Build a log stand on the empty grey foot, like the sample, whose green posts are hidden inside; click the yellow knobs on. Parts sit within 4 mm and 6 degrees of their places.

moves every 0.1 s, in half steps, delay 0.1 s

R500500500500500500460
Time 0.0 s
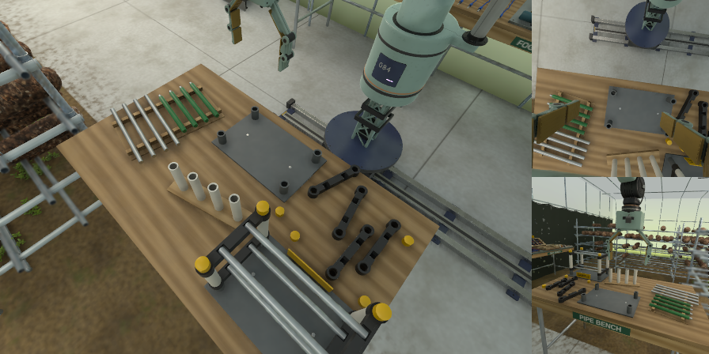C558 R502622432500600500572500430176e583465479

R495504502500496500460
R484512509497492501460
R470524519497482503460
R456536527494472506460
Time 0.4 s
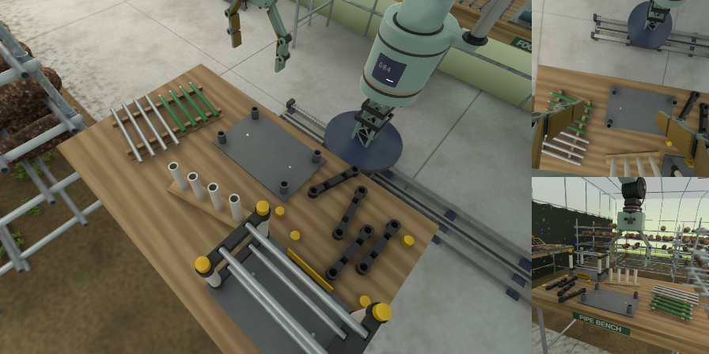C558 R500624433499600499575500433155e582466479

R441548534491464507460
R427558542489458507460
R422564546487454506460
R419564547485452507460
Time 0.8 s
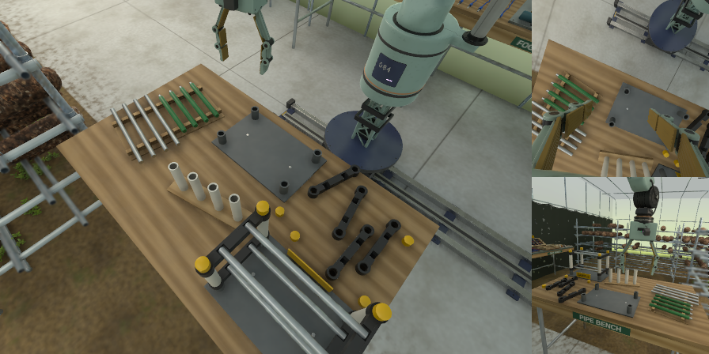C558 R487634440497600493590499456126e573471482

R421562548485452507460
R424564547485454505460
R422566546485454505460
R419566547486452503460
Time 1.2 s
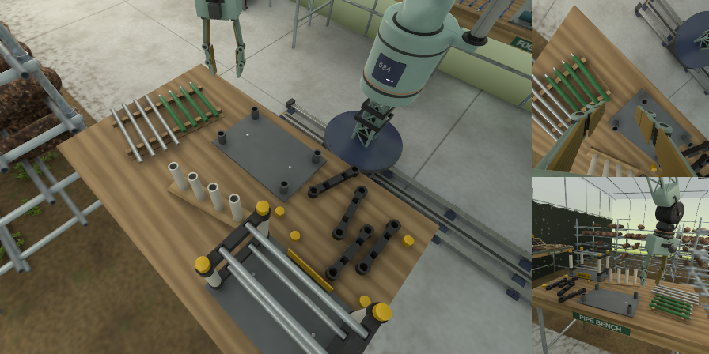C558 R472647450500598482599498489068e556481489

R416568550484450503473
R414574550485448501500
R415574552483448500500
R420568546485452499500
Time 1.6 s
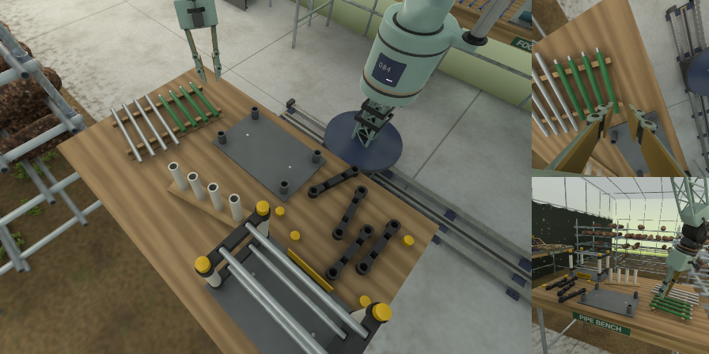C558 R455661460509596473596498526034e536499498

R432562541487460500500
R446550532489468500500
R462538522494478500500
R474526514496486501500
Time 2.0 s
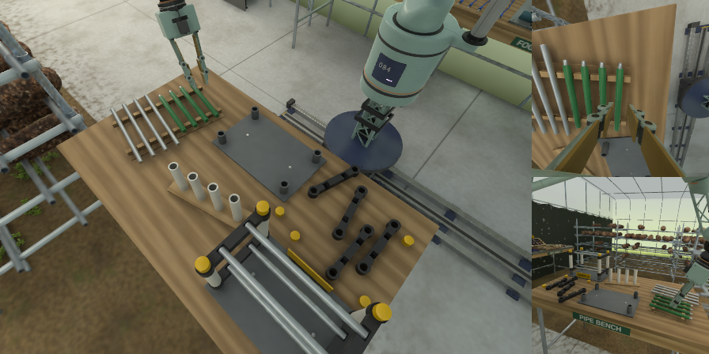C558 R441673468520593469585499552034e520521505

R487514508
R494508506499498502500
hold
hold
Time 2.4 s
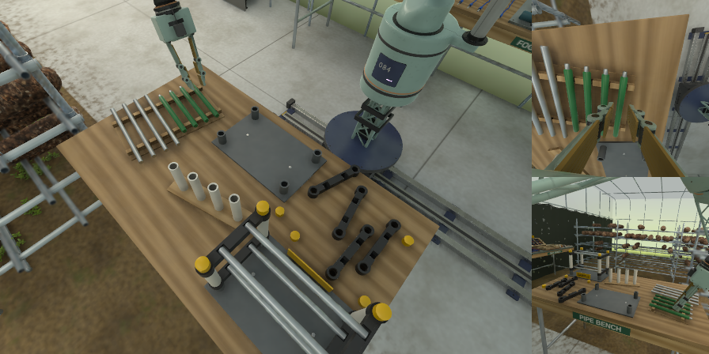C558 R439676470522592469583499556034e516529507

hold
R501518498501500503500
R503536497
R503550497
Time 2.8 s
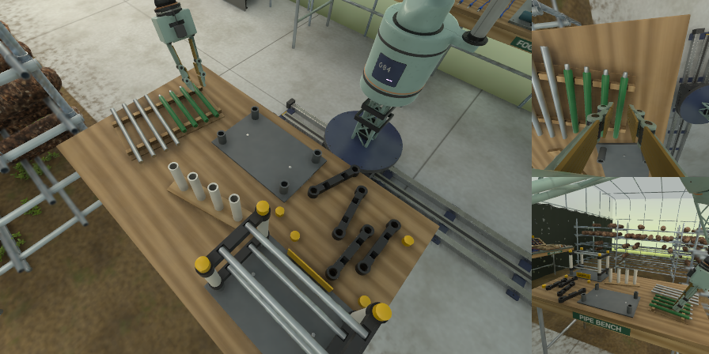C558 R439678470521593469583500556034e516529507

R501546498
R500536500
R500522500
hold
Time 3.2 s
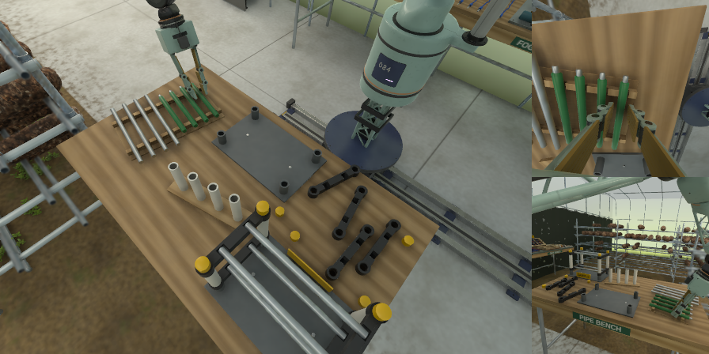C558 R439686469521593469583500556034e513534506

hold
hold
R500500500500500500466
hold
hold
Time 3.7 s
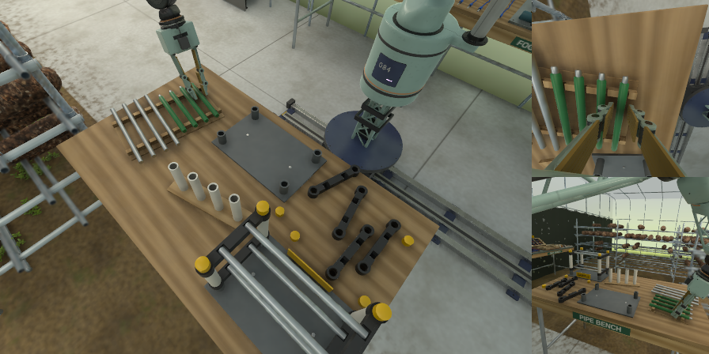C558 R439687469521593469583500556034e513534506

hold
hold
hold
hold
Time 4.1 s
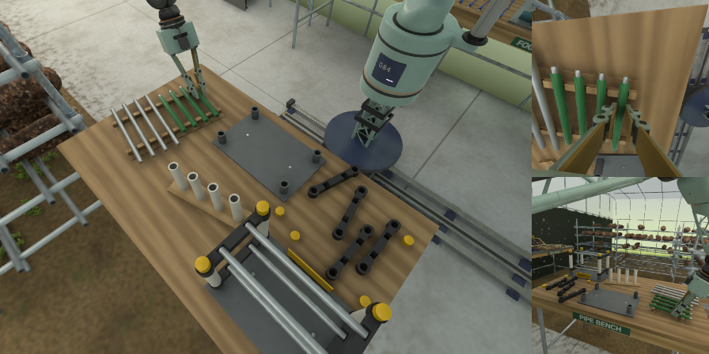C558 R439687469521593469583500556018e513535506

hold
R503484499
R505468498503500503500
R519454490512500509500
R534450482522500514500
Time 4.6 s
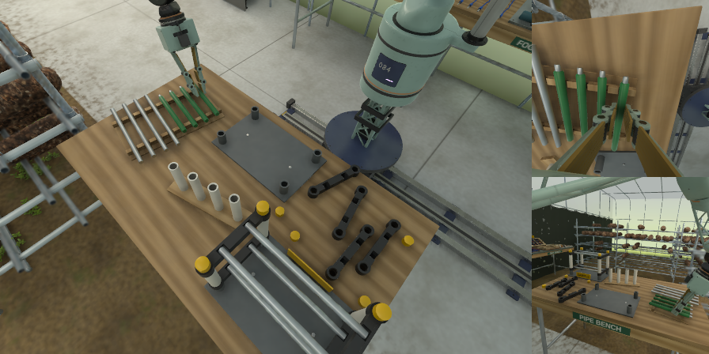C558 R440683469519594470583501556018e514532506

R550444473533498520500
R560436469538498524500
R564436464542498524500
R564440464542500524500
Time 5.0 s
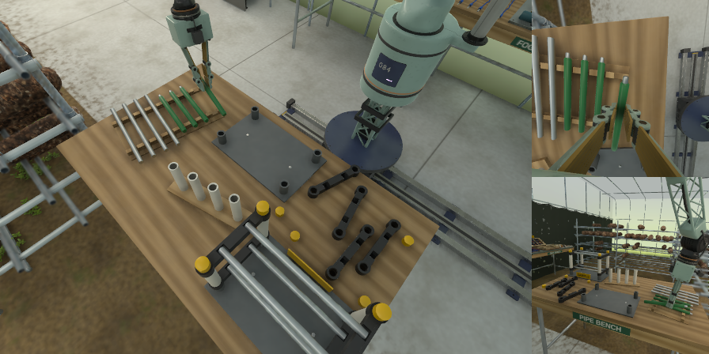C558 R450672464504599490583502556018e528511495

R560442464542500524500
R562442465541500523500
R562442465541500523500
R559444466541500523500
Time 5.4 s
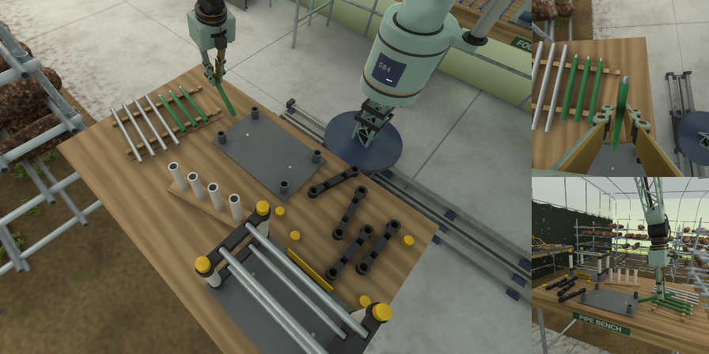C558 R463660457486598517583502556018e547494477

R562442465542500524500
R567440462546502527500
R572438460549502530500
R573438458550502531500
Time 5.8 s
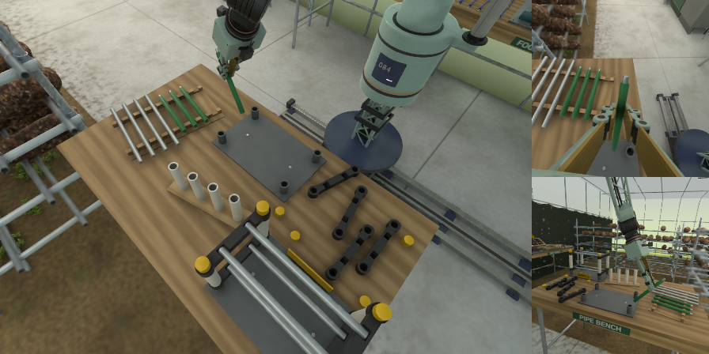C558 R476649450469585543582501557018e563487460

R573440456550502531500
R573448456550502531500
R570460459550502533500
R560478464543502528500
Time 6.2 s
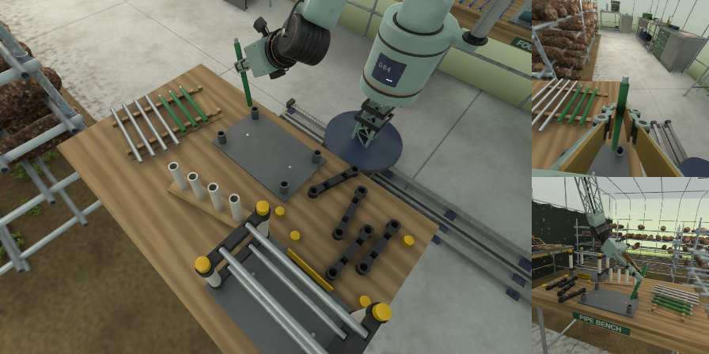C558 R491637442454559566582501557018e576491439

R546498474533502520500
R530512483521502512500
R513518492512502507500
R505514498
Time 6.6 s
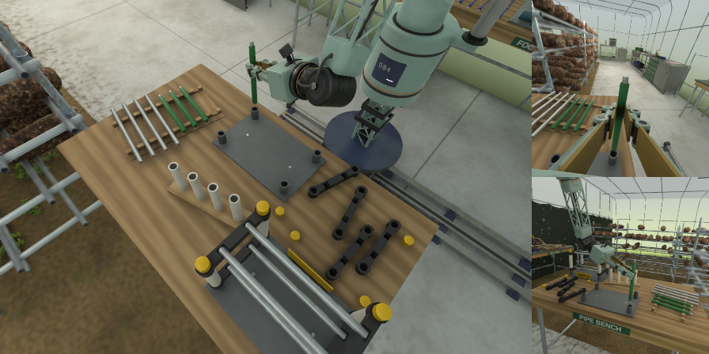C558 R499637437448538576582500557018e581502422

hold
R500502500
hold
hold
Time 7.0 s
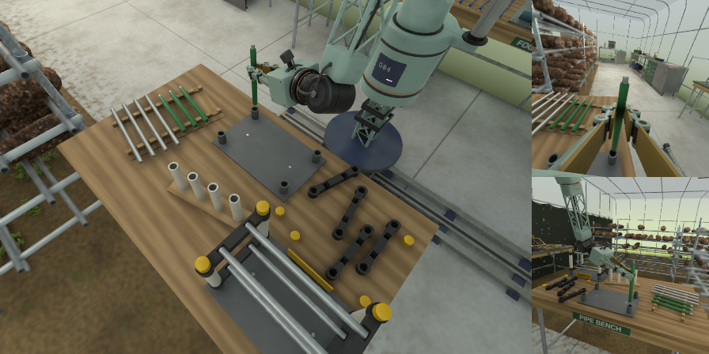C558 R499638436448537577583500556018e580506419

R500514500
R500528500
R500534500
R500532500
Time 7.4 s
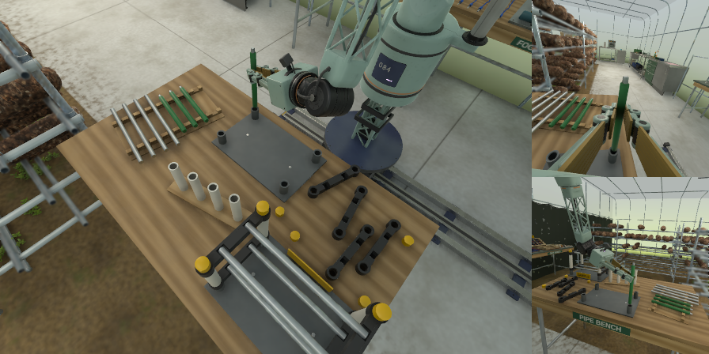C558 R499642437448537577583500556018e579507418

R500534500
R500538500
R502542501
R500542500498498499500
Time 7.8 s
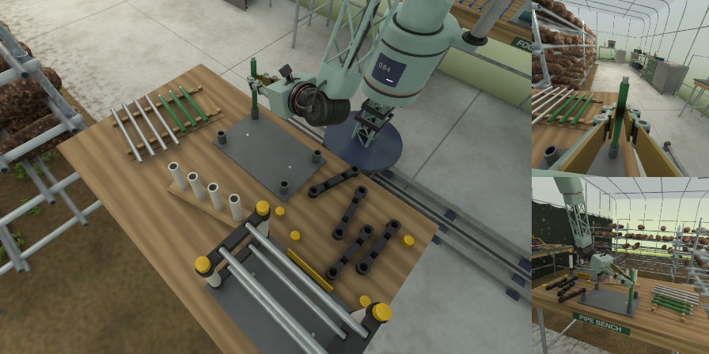C558 R499649437448537577583500556018e577513415

R500534500
R500520500
hold
R500502500
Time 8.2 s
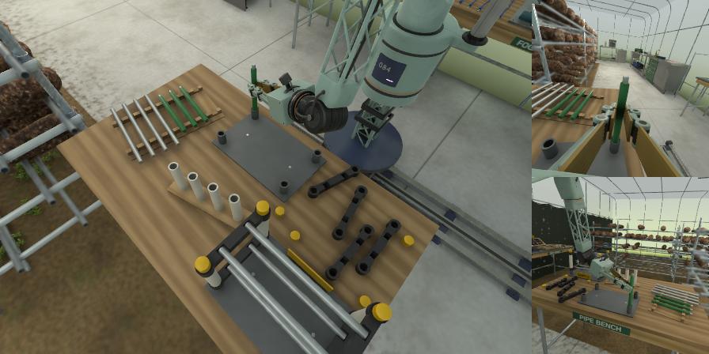C558 R499656437447537576582500557018e575518413

hold
hold
R501500498500500500516
hold
hold
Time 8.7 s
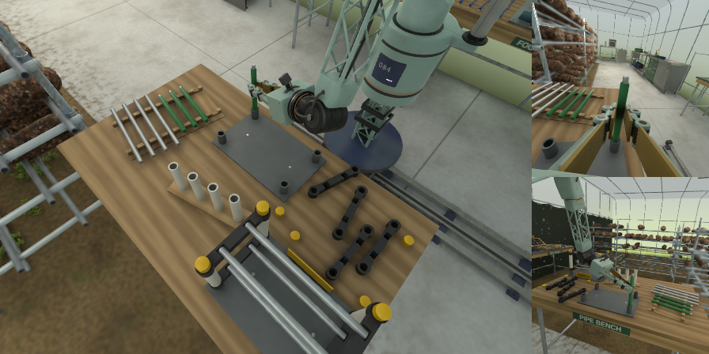C558 R499656437447537576582500557018e575518413

hold
hold
hold
hold
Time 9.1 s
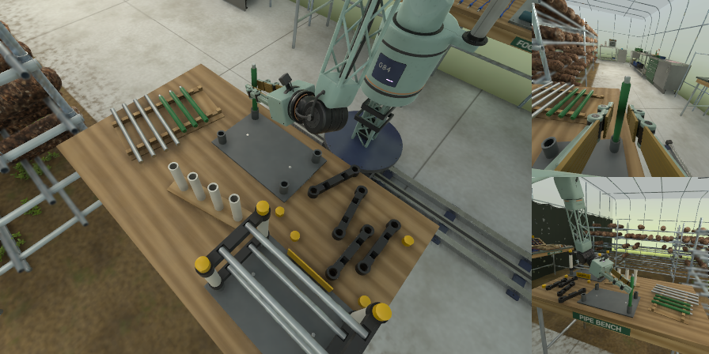C558 R499656436447537576582500557034e575518413

hold
hold
hold
hold
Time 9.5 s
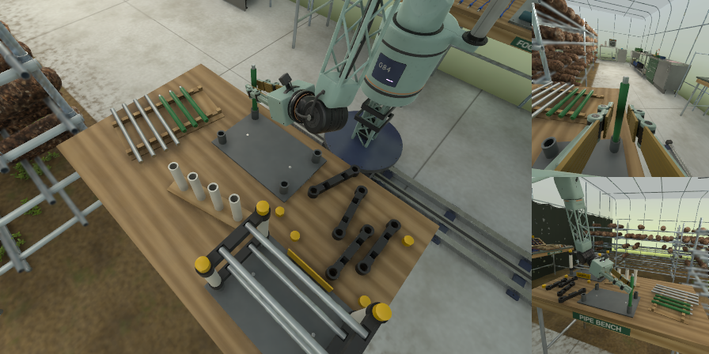C558 R499656436447537576582500557034e575518413

hold
hold
hold
hold
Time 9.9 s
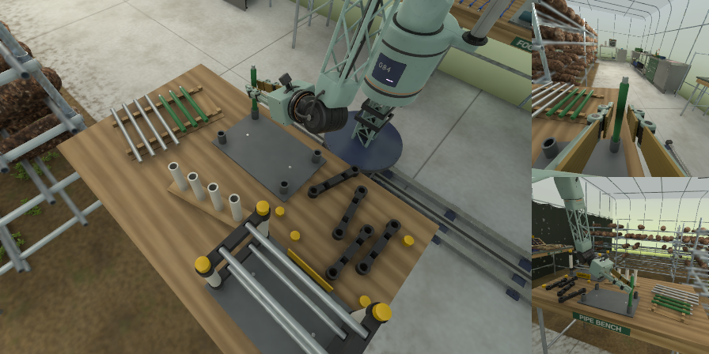C558 R499656436447537576582500557034e575518413

R500480500
R499456502
R497422503498502499500
R492398504495502496500
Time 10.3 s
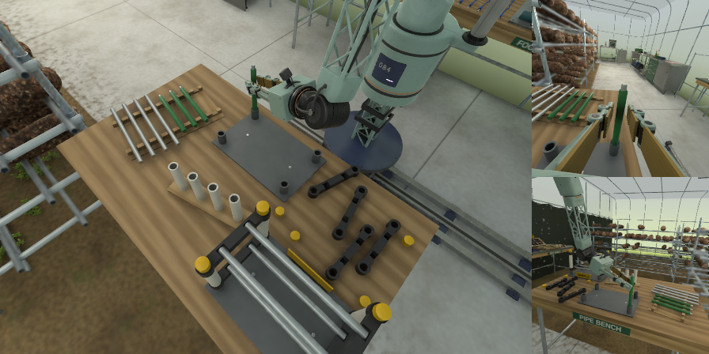C558 R499650437447537576582500557034e576515414

R483380507491500495500
R473382511486500491500
R458416517479500486500
R446458521471502479500
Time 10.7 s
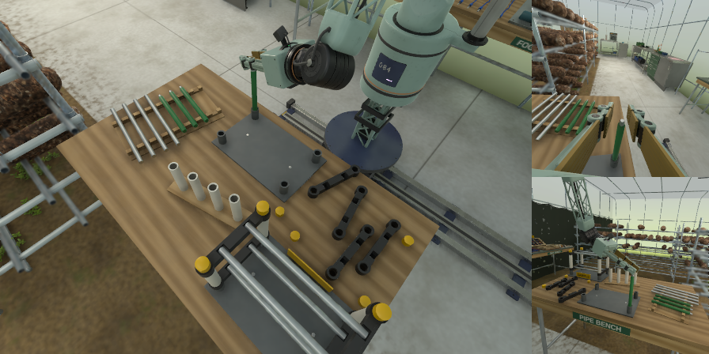C558 R495627438449546573582500557034e582495428

R430510528465502474500
R417548530458500470500
R411572534454498469500
R411576534450498469500
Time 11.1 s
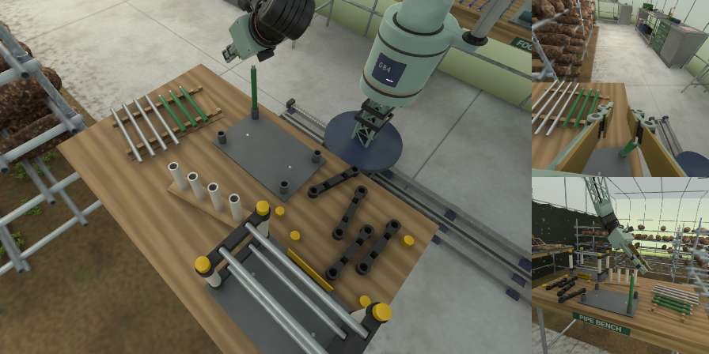C558 R480630444462571559583498556034e576485446

R414576533449498471500
R417574530451498472500
R417574530453498472500
R419572530453498472500
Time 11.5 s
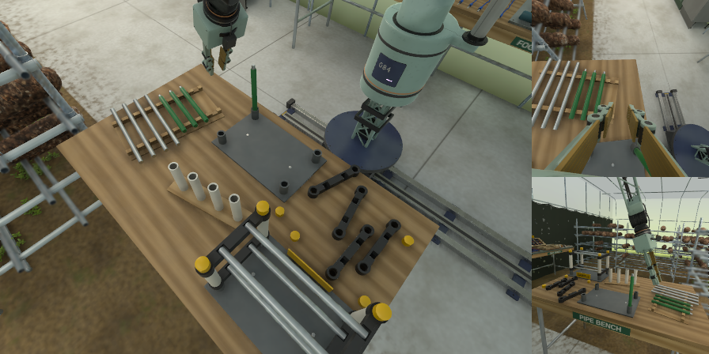C558 R463645450480592533583498556034e560488464

R421572531453498472500
R422572527452500474500
R422572527454500475500
R424572528454500475500
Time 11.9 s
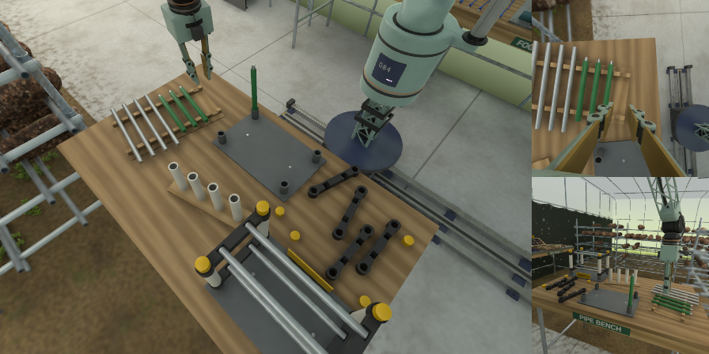C558 R447658456500600504583498556034e540501481

R429570525458500476500
R438566524461500479500
R453552517469500485500
R468540512476502489500
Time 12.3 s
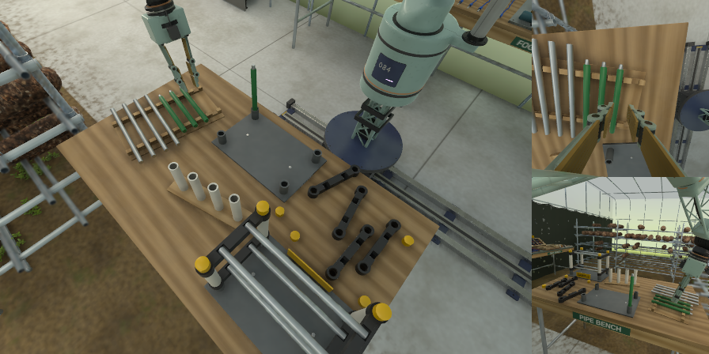C558 R433671462517596478582499557034e520524496

R482528504485502495500
R490520503
R497508501496500501500
hold
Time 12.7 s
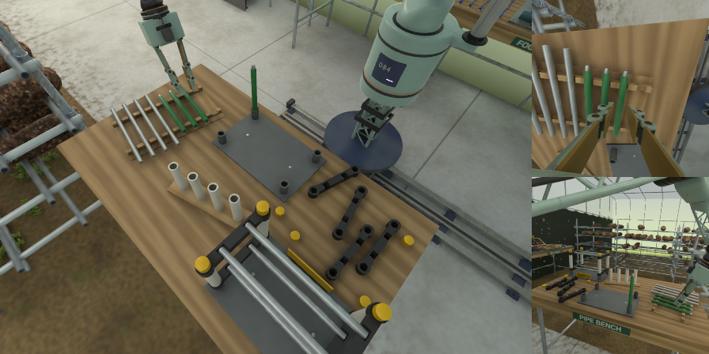C558 R429676463521593470583500556034e512536502

R500502500
hold
hold
hold
R500518500
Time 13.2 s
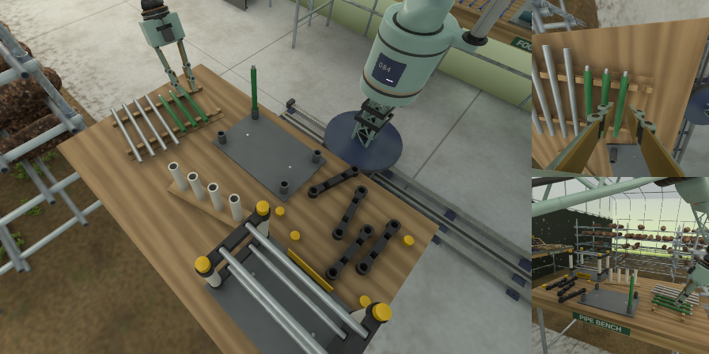C558 R429676463521593469583501556034e512537503

R500536500
R500550500
R500544500
R500534500
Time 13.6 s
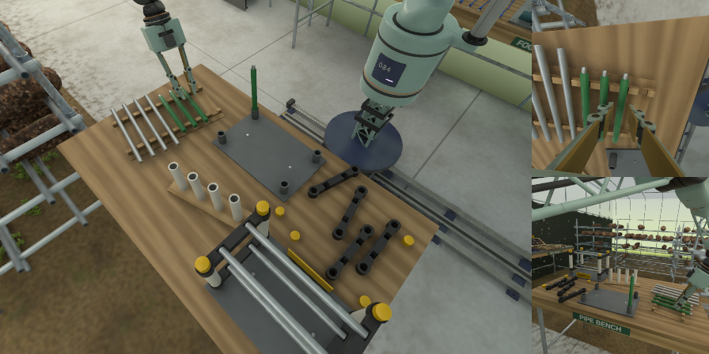C558 R429682463521593469582500557034e511540503

R500522500
hold
R500502500
hold
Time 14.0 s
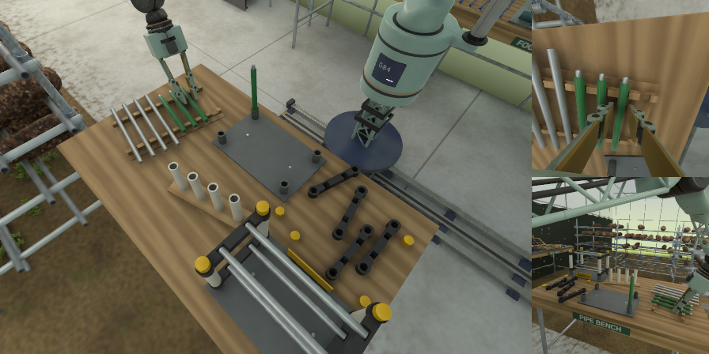C558 R429687463521593469583500557034e510544503

R500500500500500500466
hold
hold
hold
hold
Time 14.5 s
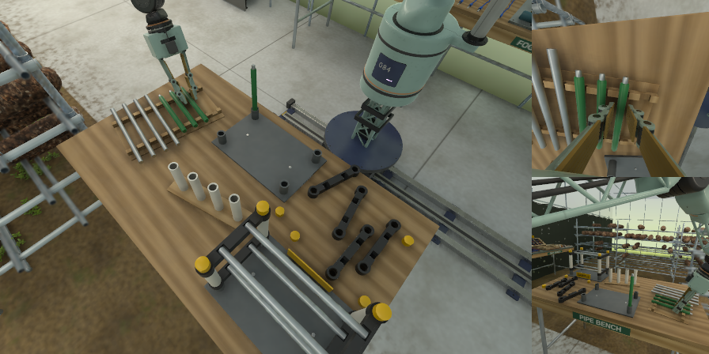C558 R429687463521593469583501556025e510543503

hold
hold
hold
R500480500
R503458497502500501500
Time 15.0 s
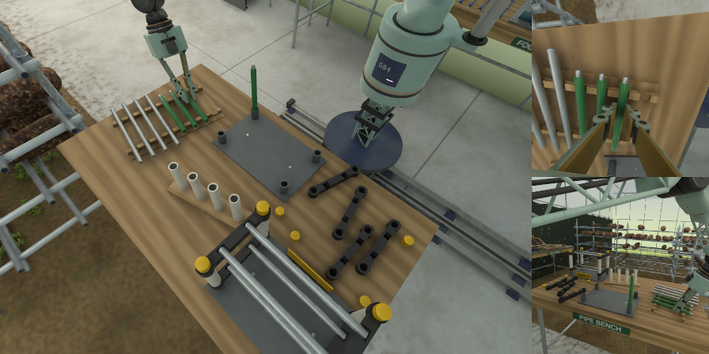C558 R429687463521593469583500556018e510544503

R508424490509500505500
R514406478516500510500
R529402461526500516500
R537410450535500521500
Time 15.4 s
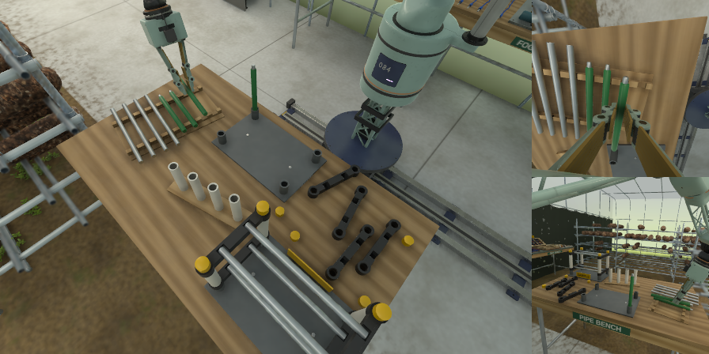C558 R431672460515595475583501556018e515531500

R546422438544500524500
R548432432547500528500
R549440428550498531500
R550448427550498531500
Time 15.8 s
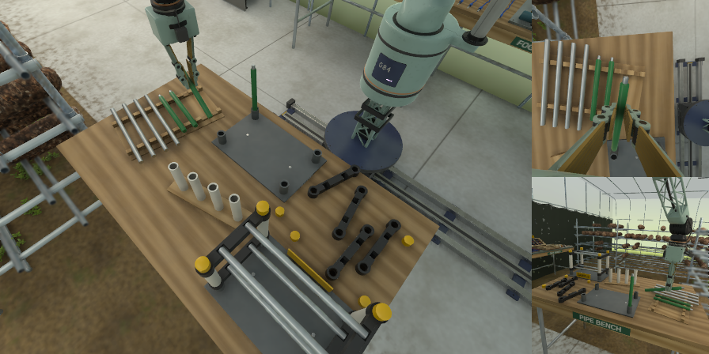C558 R440657448497600502583501556018e533509482

R550454427550500531500
R550462427550500531500
R550466427550500533500
R550468427550500533500
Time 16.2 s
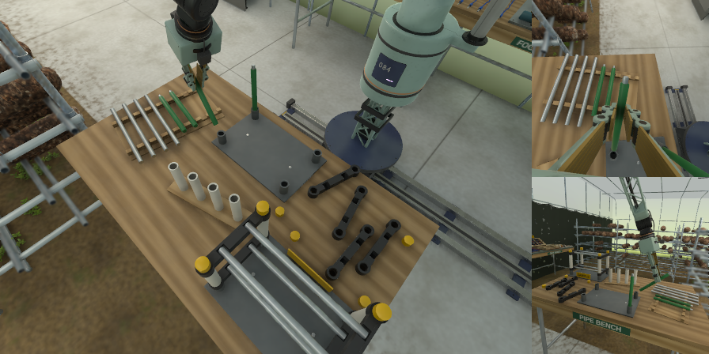C558 R451647433476591534582501557018e550501458

R551470423552500534500
R554468420555502537500
R554472422553502536500
R549476428550500533500
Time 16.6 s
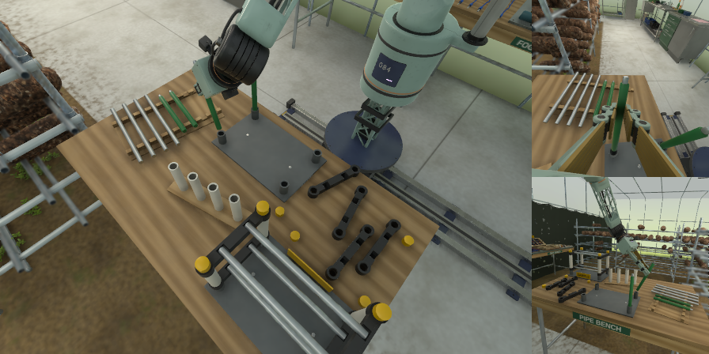C558 R461641418458566561583501556018e562508433

R537484443541500528500
R528490457530500522500
R518498474521500514500
R511502487512500509500
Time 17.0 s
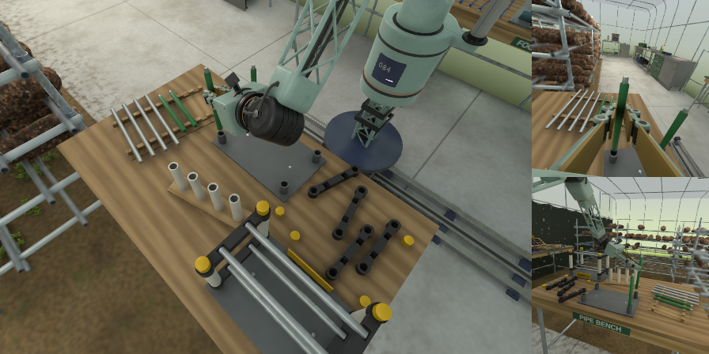C558 R469638407449541575583500556018e569524414

R504504495
hold
hold
hold
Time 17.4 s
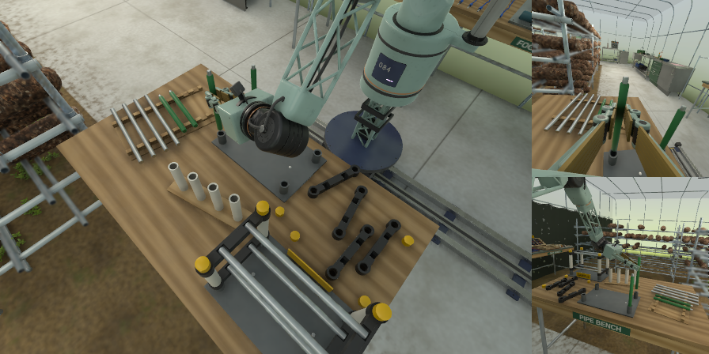C558 R470638406447537576582500557018e569528410

R500514500
R498528499
R498534499
R500532500
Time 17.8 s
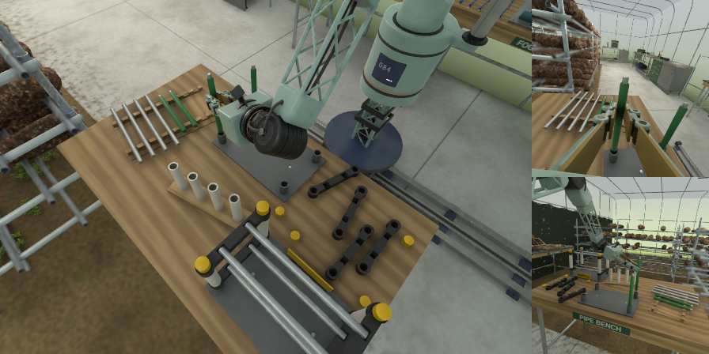C558 R469642406448537576583500556018e569530410

R502534501
R500538500
R500542500
R500544500
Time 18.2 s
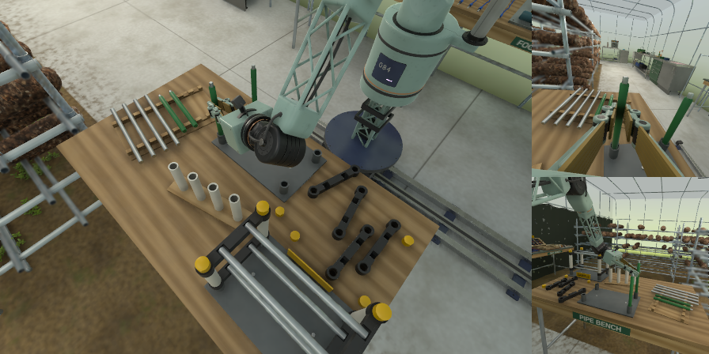C558 R469649406448537577583500556018e567535408

R500534500
R500520500
R500508500
hold
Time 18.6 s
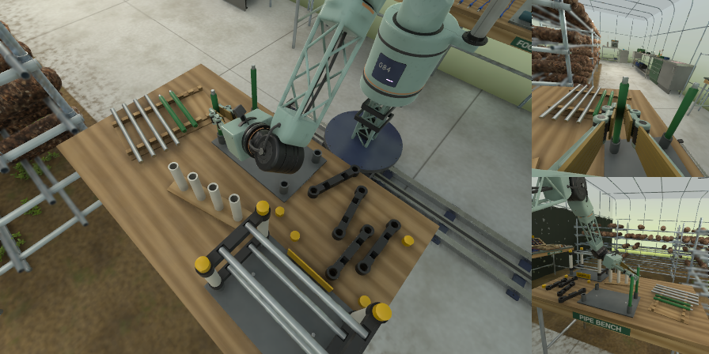C558 R469655406447537577583500556018e566540406

hold
hold
R500500500500500500516
hold
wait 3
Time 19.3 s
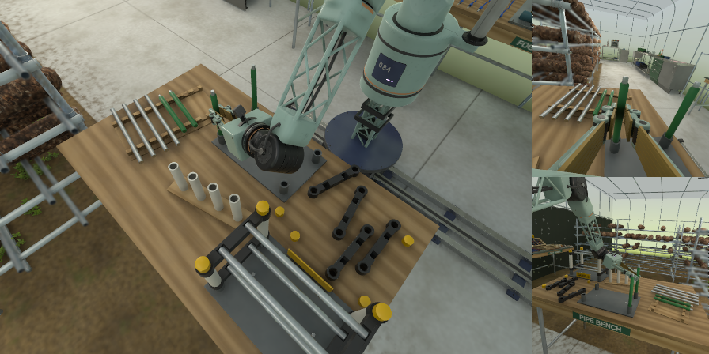C558 R469656406447537576582500557018e566540406

hold
hold
hold
hold
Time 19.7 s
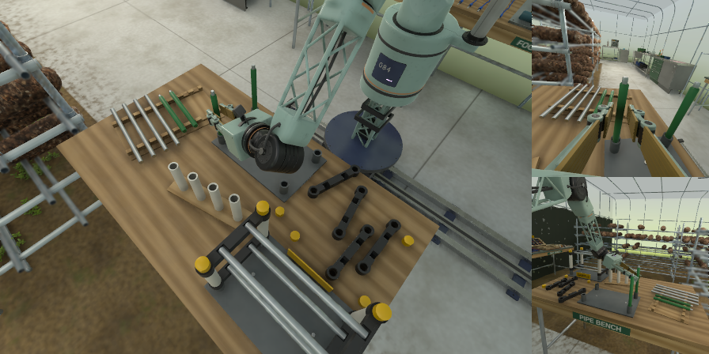C558 R469656406447537576582500557034e566540406

hold
hold
hold
R500480500
